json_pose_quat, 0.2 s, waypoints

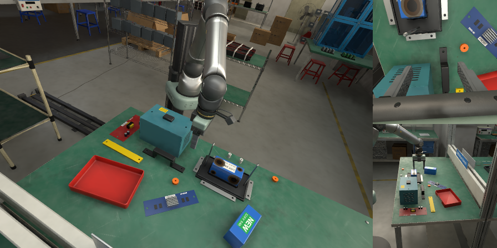R 536 -185 190, -1 0 -100, 67 -75 0, 76. Base. Camera 949 -491 662, -67 39 -63, 37 91 17
{"arm": {"position": [0.536, -0.185, 0.190], "rotation": [0.000, -0.934, -0.357, 0.003], "gripper": 0.076}, "base": [0.000, 0.000, 0.000]}

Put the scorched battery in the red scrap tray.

{"arm": {"position": [0.564, -0.141, 0.189], "rotation": [0.001, -0.934, -0.357, 0.003]}}
